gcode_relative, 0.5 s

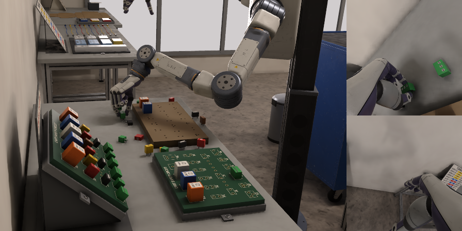R 614 -64 327, 0 0 -100, 100 0 0, 96, tips 15 -12 123, 21 106 124, 4 106 125, -13 107 122, -28 104 102. L 555 410 24, -9 15 -98, -86 -52 0, 5, tips 15 -32 124, 16 -60 125, 7 -44 72, -10 -40 64, -21 -39 57. Base. Camera 149 1815 554, 14 -93 -35, -99 -17 4

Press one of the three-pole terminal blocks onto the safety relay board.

T2 G91 G1 X-8.8 Y8.8 Z36.5 A0.0 B0.0 C0.0 S0.0
T2 M100 (thumb) 0.1 -1.0 -0.2
T2 M100 (index) 0.0 0.4 -0.9
T2 M100 (middle) 0.1 -0.3 -3.9
T2 M100 (ring) 0.1 0.0 -4.4
T2 M100 (little) 0.5 0.0 -2.4
